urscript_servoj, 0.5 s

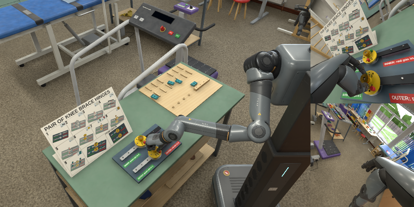R joints 86 79 -53 120 -102 99 -102, 471 -154 476, 0 -1 -100, 94 -34 0, 96, tips 17 -13 122, 29 106 123, 6 107 125, -18 107 121. L joints -55 5 55 105 44 -46 7, -72 674 86, -1 0 -100, -31 -95 0, 11, tips 15 -26 123, 25 -64 124, 6 -44 68, -13 -40 60. Torso joints 770. Base. Camera -823 680 1142, 72 -1 -70, -1 -100 0
servoj([1.5027, 1.3745, -0.9214, 2.0994, -1.7877, 1.7324, -1.7846]) # right
rq_move(0) # right
set_thumb([0.017, -0.013, 0.122]) # right
set_index([0.029, 0.106, 0.123]) # right
set_middle([0.006, 0.107, 0.125]) # right
set_ring([-0.018, 0.107, 0.121]) # right
servoj([-0.9634, 0.0928, 0.9638, 1.8346, 0.7655, -0.7955, 0.1290]) # left
rq_move(225) # left
set_thumb([0.015, -0.026, 0.123]) # left
set_index([0.025, -0.064, 0.124]) # left
set_middle([0.006, -0.044, 0.068]) # left
set_ring([-0.013, -0.040, 0.060]) # left
set_torso([0.770])
set_base([0.000, 0.000, 0.0000])

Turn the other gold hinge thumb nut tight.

servoj([1.5056, 1.3695, -0.9224, 2.1001, -1.7894, 1.7364, -1.7803]) # right
servoj([-0.9271, 0.3680, 1.1238, 1.4428, 1.5883, -1.1917, -1.2032]) # left
rq_move(255) # left
set_thumb([0.019, -0.043, 0.118]) # left
set_index([0.024, -0.048, 0.119]) # left
set_middle([0.006, -0.044, 0.064]) # left
set_ring([-0.013, -0.042, 0.057]) # left
set_base([0.000, 0.000, -0.0002])
